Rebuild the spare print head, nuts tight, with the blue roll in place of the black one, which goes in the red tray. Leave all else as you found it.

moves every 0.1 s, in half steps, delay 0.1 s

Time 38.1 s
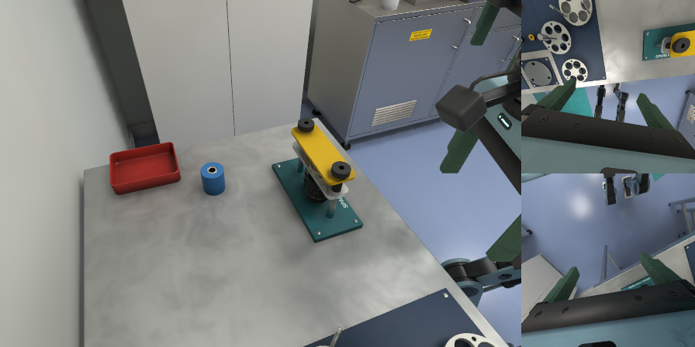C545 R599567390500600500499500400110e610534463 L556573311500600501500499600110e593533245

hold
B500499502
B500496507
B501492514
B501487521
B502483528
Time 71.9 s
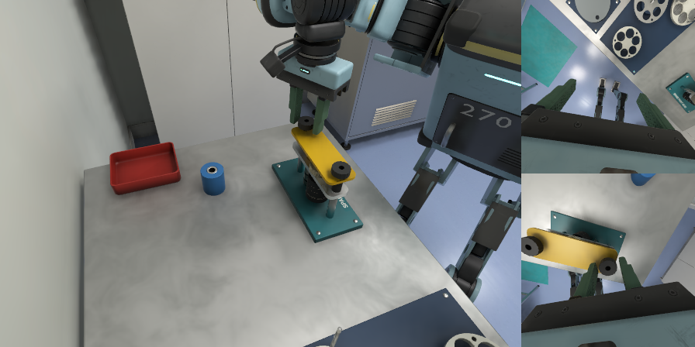C545 R519592375500600500441500581039e501552449 L590573293499600500423499563110e664533280

R500500500500618500500
R500500500500616500500
R500500500499616498500e504490502
R500500500499604498500
R500498500500584500500
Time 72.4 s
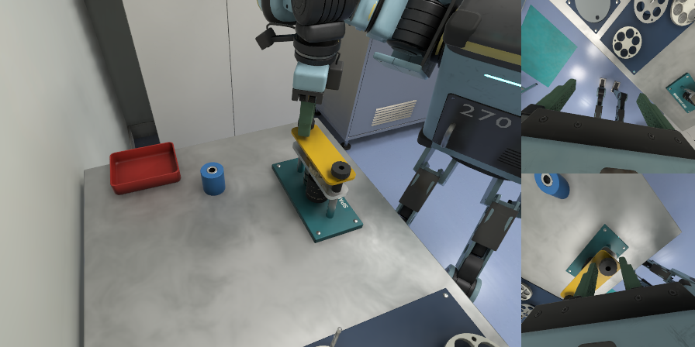C545 R519592375500600500535500594039e502550450 L590573293499600500423499563110e664533280

R500500500500556500461
hold
R500500500500504500500
hold
R500500500500486500500
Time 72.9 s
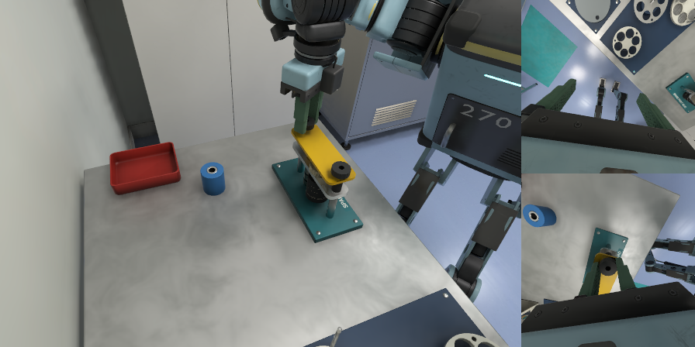C545 R519592375500600500564500577028e502550450 L590573293499600500423499563110e664533280

R500500500500460500500
R500500500500430500500e500500500
R500500500500404500500
R500500500501388502500
R500500500501382502500e498506497
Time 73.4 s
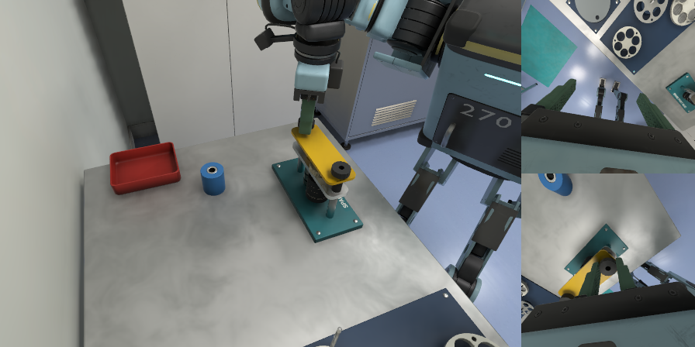C545 R519592375500600500498500600028e501551449 L590573293499600500423499563110e664533280

R500500500500382500500
R500500500500384500500
R500500500501384502500e499502496
R500500500501382502500
R500500500500382500500
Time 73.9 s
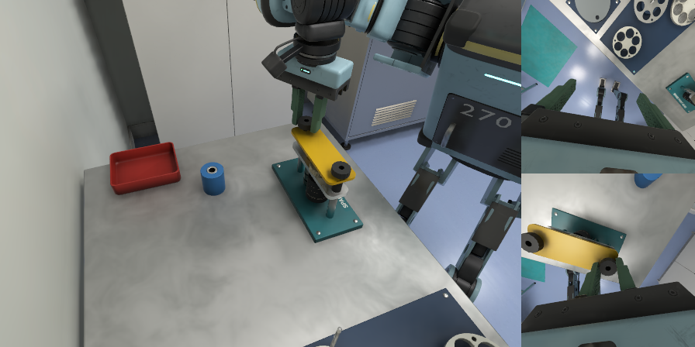C545 R519592375500600499415500553028e501552449 L590573293499600500423499563110e664533280

R500500500500384500500
R500500500501384502500e498506497
R500500500501382502500
R500500500501382502500
R500500500500384500500e499504498
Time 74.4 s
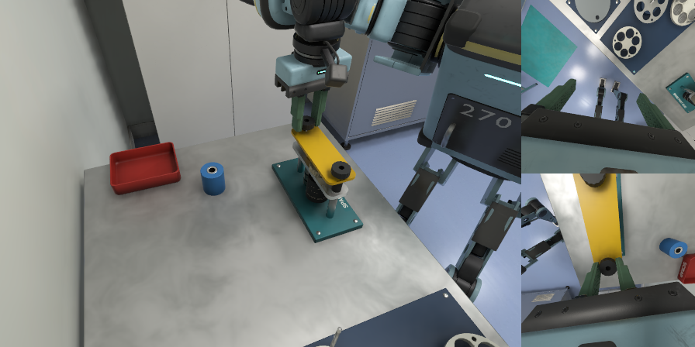C545 R519592375500600500421500439028e500555448 L590573293499600500423499563110e664533280

R500500500500382500500
R500500500500382500500
R500500500500382500500e499504498
R500500500500384500500
R500500500500384500500
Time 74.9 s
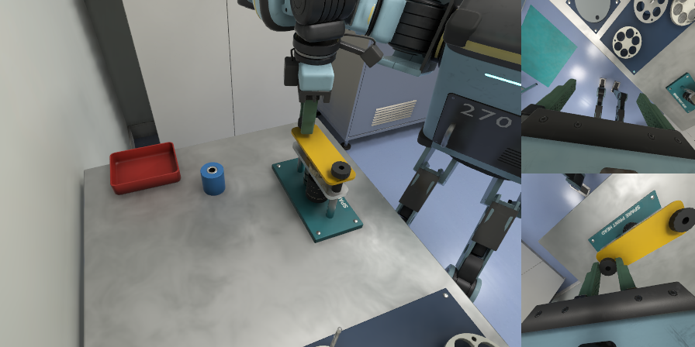C545 R519592375500600500508500400028e500556448 L590573293499600500423499563110e664533280

R500500500500382500500
R500498500500382500500e500500500
R500498500500382500500
R500496500498394501500
R500496500500416500500
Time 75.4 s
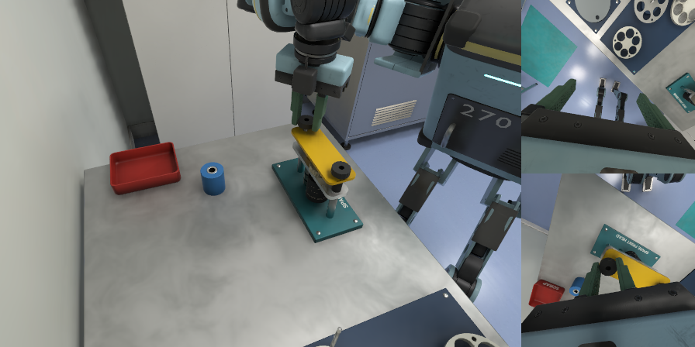C545 R519592375500600500595500469028e499559447 L590573293499600500423499563110e664533280

R500498500501446502500
R500498500500476500500
R500500500500494500500
hold
hold
R499486498500506500500
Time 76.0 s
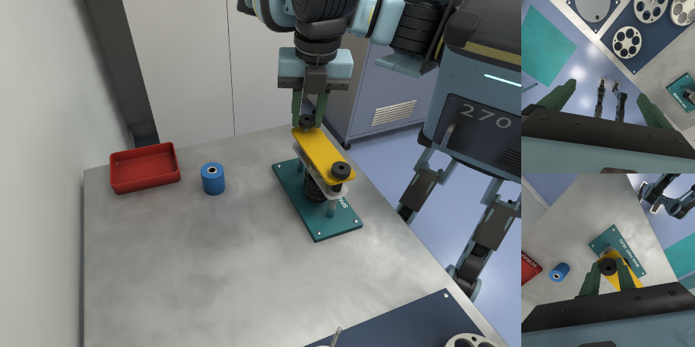C545 R519591375500600500600500494028e499559446 L590573293499600500423499563110e664533280

R496474498500514500500
R488476493500540500500e501486494
R482484488500568500500e502484492
R474492483500588500500e501488490
R471498481500598500500e501490490
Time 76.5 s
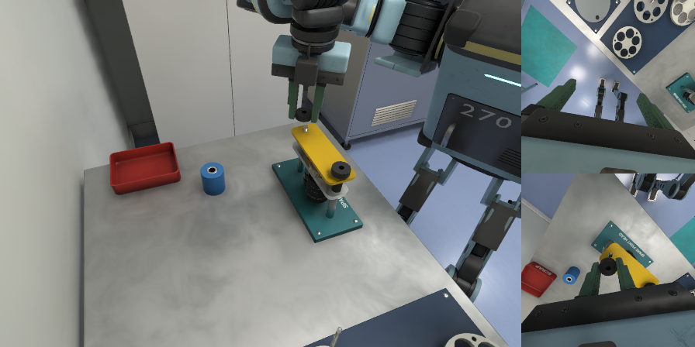C545 R517587374500600500594500465028e499556445 L590573293499600500423499563110e664533280

R471502481498602501500
R472502480498604501500
R472500480498604501500
R471500481500604500500e501488487
R471508481500604500500e501492490
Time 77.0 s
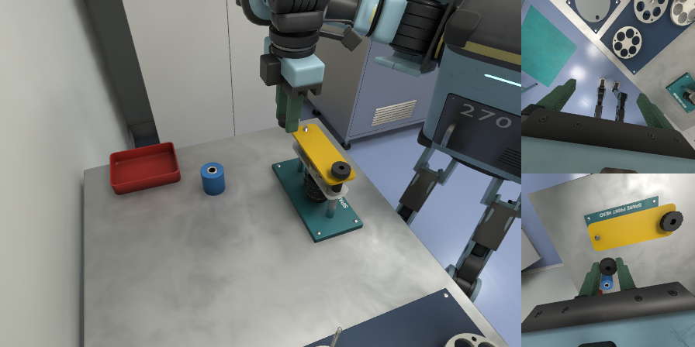C545 R508587368500600500515500401028e499554441 L590573293499600500423499563110e664533280

R471518481498604501500e500496493
R471546481498604501500
R472568480498604501500
R474584483500596500500
R477586484499586498500
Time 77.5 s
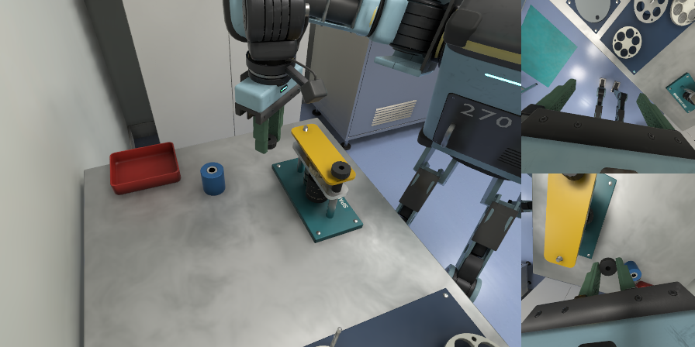C545 R500598363500600500426500432028e499558439 L590573293499600500423499563110e664533280

R483586489497560499500e497524495
R492582496498532501500
R497570499500514500500
R500556500
R500534500
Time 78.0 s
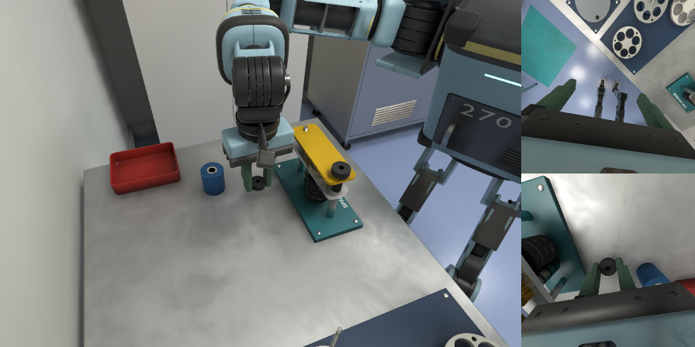C545 R497618361501600500406501466028e498563438 L590573293499600500423499563110e664533280

R500516500
hold
hold
hold
R500502500500500500516
hold
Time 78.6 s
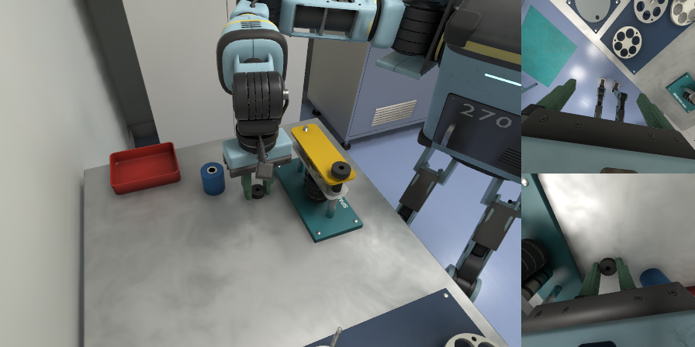C545 R497623361501600500406501466028e498565438 L590573293499600500423499563110e664533280

R500500500
hold
hold
hold
hold
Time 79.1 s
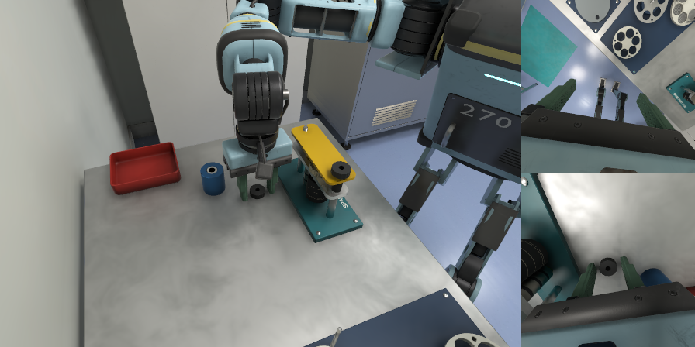C545 R497623361501600500406501466044e498565438 L590573293499600500423499563110e664533280

hold
R500490500
R500476500
R503448498500506500500
R507422496500516500500
R518408491500538500500e505458489
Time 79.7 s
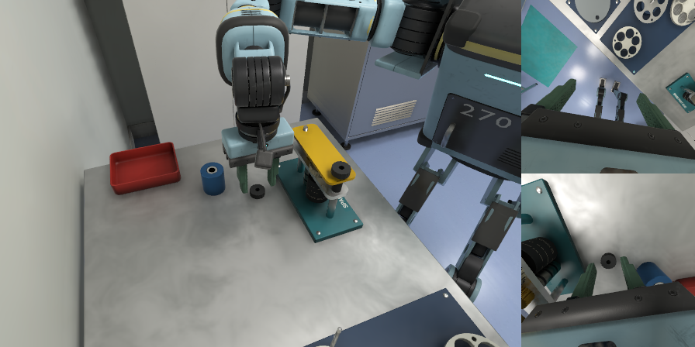C545 R498612360501600500404501471044e498561438 L590573293499600500423499563110e664533280

R527404487500564500500
R537402483500584500500
R543410481500594500500
R546432479500598500500e512452471
R544456480500600500500
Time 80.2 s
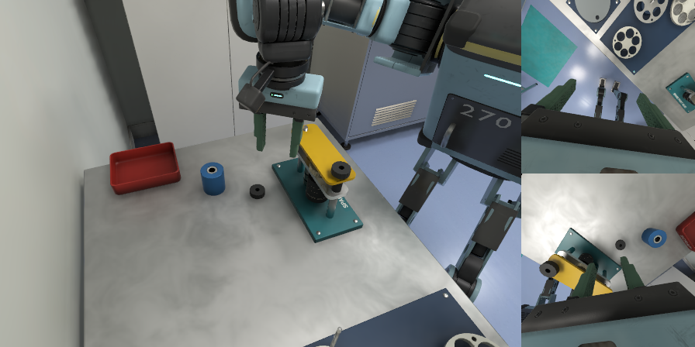C545 R508588356500600499411500546044e500549431 L590573293499600500423499563110e664533280

R544478480500600500500
R544494480500600500500
R544500480499600498500e509478474
R544500480499600498500e512474478
R544500480499598498500e512474475
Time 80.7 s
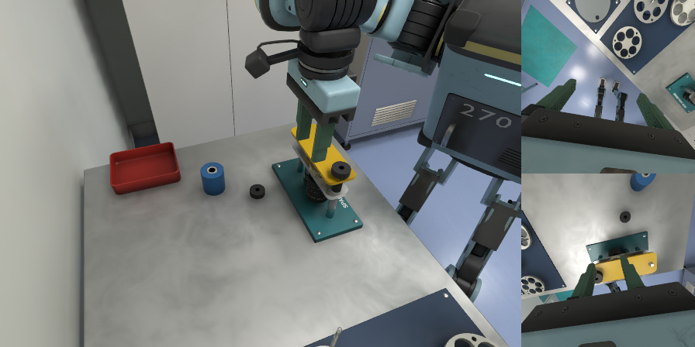C545 R520585350500600500484500599044e503542425 L590573293499600500423499563110e664533280

R543502481500596500500e512476475
R537504483500584500500e512480478
R532512486499570498500e509486482
R521526491499544498500
R508540497500520500500
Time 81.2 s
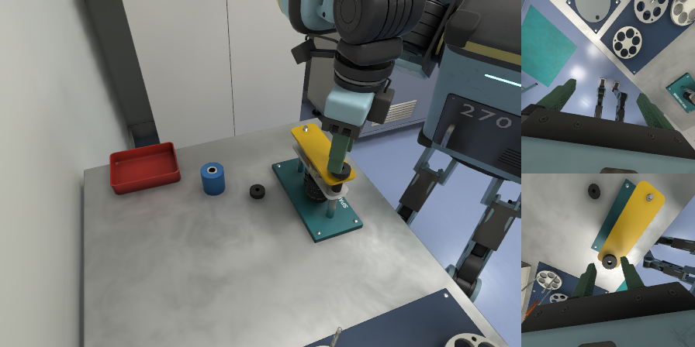C545 R529588346500600500551500586044e505538420 L590573293499600500423499563110e664533280

R503538501500508500500
R500522500500502500460
R500510500500500500460
R500502500500500500460
hold
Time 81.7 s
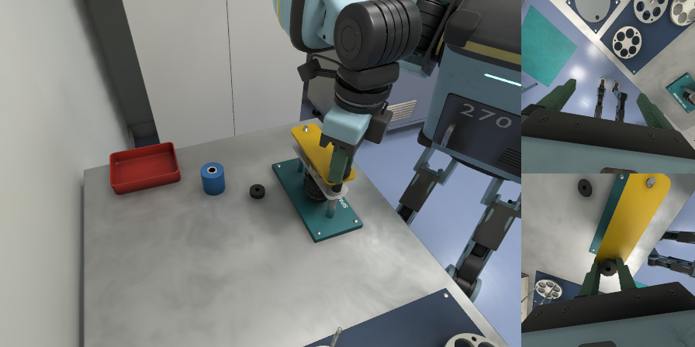C545 R530593346499600500554500584028e504540419 L590573293499600500423499563110e664533280

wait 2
R499500498500472500500
R499500498500442500500
R499500498500414500500
R499500498500394500500e496512498
R500500500500384500500
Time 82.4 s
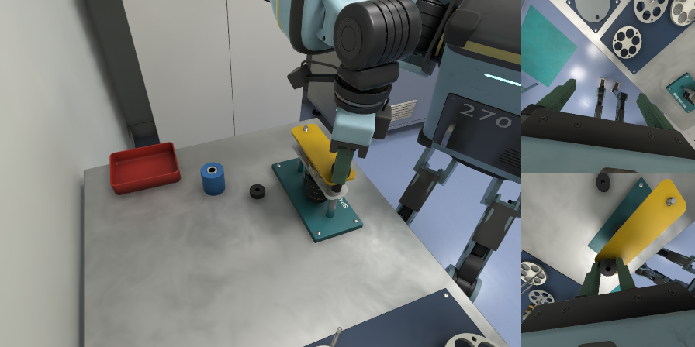C545 R530593346499600500519500598028e504542419 L590573293499600500423499563110e664533280

R500500500500382500500
R500500500500384500500
R500500500500384500500e497514495
R500500500501382502500
R500500500501382502500
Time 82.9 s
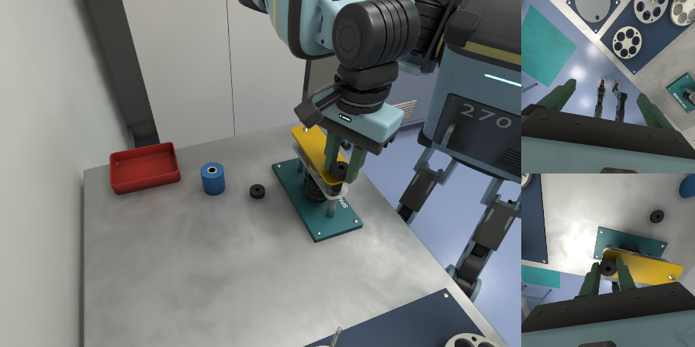C545 R530593346500600499421501562028e502547418 L590573293499600500423499563110e664533280

R498500501501384502500e496514498
R498500501501384502500
R498500501501384502500
R498500501501384502500e497510499
R498500501501382502500
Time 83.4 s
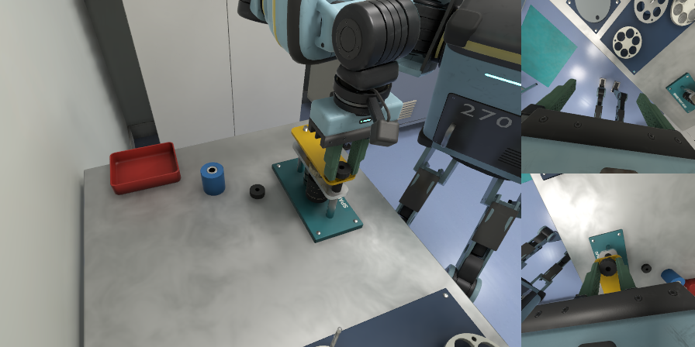C545 R530593346501600500415501448028e501552417 L590573293499600500423499563110e664533280

R497500499499382503500
R497500499498382501500
R497500499498382501500e499508498
R497500499498384501500
R497500499498384501500
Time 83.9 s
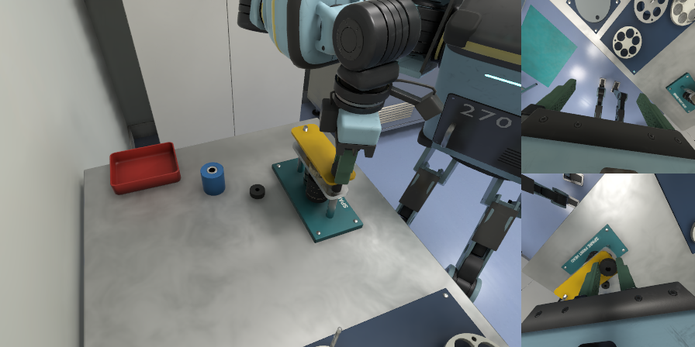C545 R530593346501600501509501400028e501555416 L590573293499600500423499563110e664533280

R497500499498384501500
R496500498498382501500e499508498
R496500498498382501500
R496500498498388501500
R498500497498406501500
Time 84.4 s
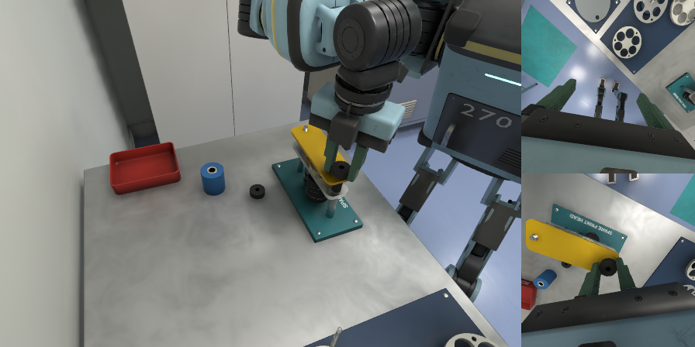C545 R530593347500600501588500453028e500558415 L590573293499600500423499563110e664533280

R498500497498430501500
R498500497498460501500
hold
hold
R498500497500500500511
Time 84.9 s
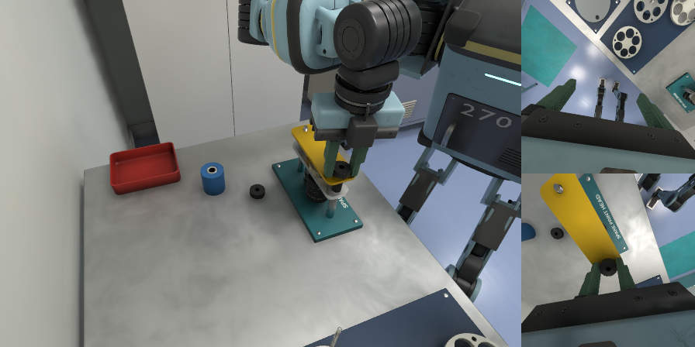C545 R530593347500600501600500506028e500560414 L590573293499600500423499563110e664533280

hold
hold
hold
R501500502498504501500
R501500502498528501500e502490503
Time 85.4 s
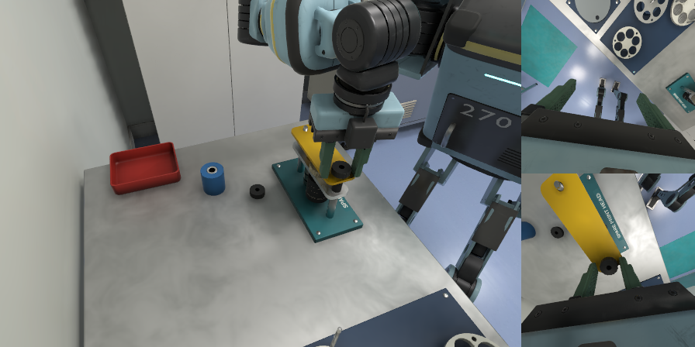C545 R530593346500600501600500505039e500560414 L590573293499600500423499563110e664533280

R500500500500556500500
R500498500499584498500
R500500500499606498500e501490504
R500500500500616500500
R500500500500616500500e502484503
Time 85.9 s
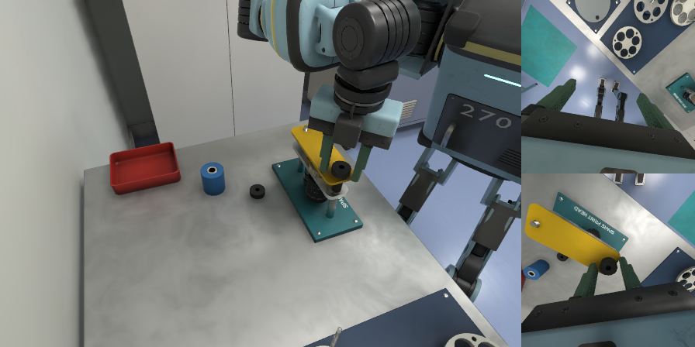C545 R530593346500600500579500439039e500557415 L590573293499600500423499563110e664532280

R500502500500616500500
R500498500499616498500
R500498500499616498500e502486506
R500500500500618500500
R500500500500618500500
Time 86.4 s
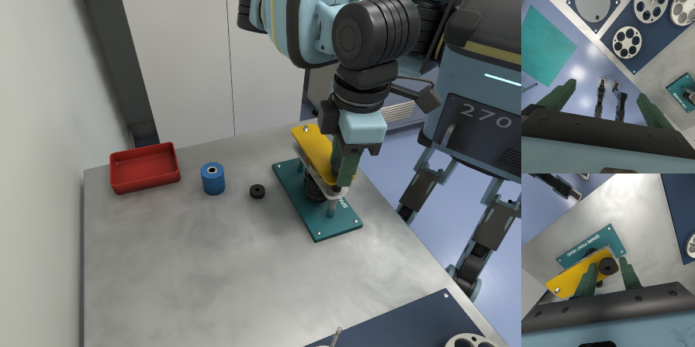C545 R530593346500600500481500402039e501553416 L590573293499600500423499563110e664533280

R502500499500616500500e502486506
R500502500500616500500
R500500500500616500500e503482505
R500500500499616498500
R500500500500618500500
